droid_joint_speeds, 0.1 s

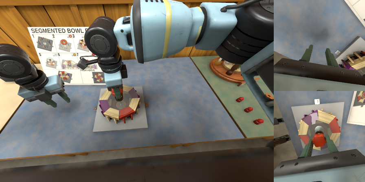R joints 135 4 -97 91 104 -84 166, 454 56 140, 0 0 -100, 99 15 0, 43. L joints 127 65 -96 119 92 -88 -104, 448 308 91, 0 0 -100, 38 -93 0, 43. Torso joints 353. Base. Head -4 53. Camera 207 -5 456, 60 -4 -80, -7 -100 0

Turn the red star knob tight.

[-0.19, 0.03, 0.21, 0.02, -0.19, -0.18, -2.10, 0.52, 0.00, 0.00, 0.00, 0.00, 0.00, 0.00, 0.00, 0.61, 0.001, 0.000, 0.000, 0.00, 0.00, 0.00]
